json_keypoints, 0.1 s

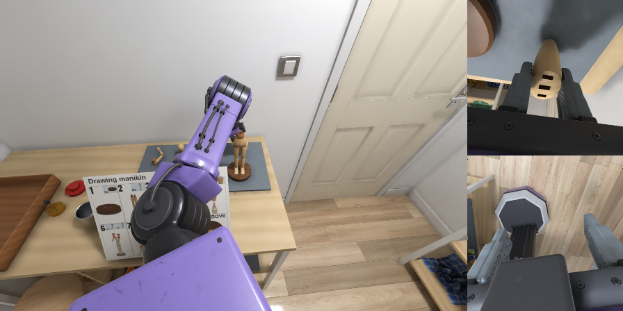R 435 -300 371, 0 0 -100, 0 -100 0, 94. L 447 658 73, 34 -16 -92, 42 91 0, 33. Base. Head 62 47. Camera 88 72 722, 32 61 -73, 88 -47 0
{"right": {"points": [435.3, -299.5, 491.0, 435.3, -242.6, 371.0, 435.3, -356.6, 371.1]}, "left": {"points": [406.0, 677.7, 183.6, 458.6, 682.6, 72.6, 436.1, 634.3, 72.6]}, "base": [0.0, 0.0, 0.000], "head": [1.082, 0.813]}

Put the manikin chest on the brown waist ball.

{"right": {"points": [434.9, -300.2, 490.9, 435.0, -243.2, 371.0, 435.0, -357.2, 370.9]}, "left": {"points": [405.5, 676.5, 224.8, 450.1, 666.5, 113.4, 441.4, 648.1, 113.4]}}
